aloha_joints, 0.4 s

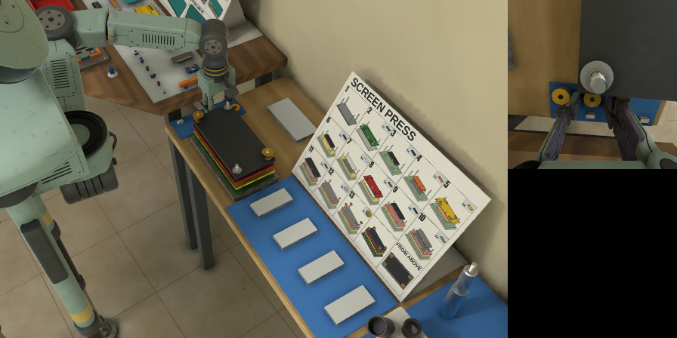R joints -83 105 93 115 78 82 55, 627 195 22, 0 0 -100, -100 -9 0, 38. Torso joints 530. Camera 154 -799 1099, 32 55 -77, 86 -51 -1
[-1.457, 1.828, 1.622, 1.999, 1.355, 1.423, 0.960, 0.32, 0.530]

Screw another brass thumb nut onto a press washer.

[-1.457, 1.828, 1.621, 1.998, 1.355, 1.423, 0.961, 0.12, 0.530]
